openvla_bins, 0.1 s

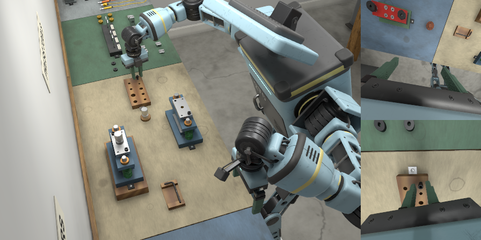R -200 -207 1790, 3 70 72, 87 -37 32, 25. L 171 183 1005, 4 69 72, -30 -68 67, 110. Base. Camera 2060, -4 -69 -72

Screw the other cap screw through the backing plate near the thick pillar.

128 128 128 128 128 128 0 128 128 128 128 128 128 255 128 128 128
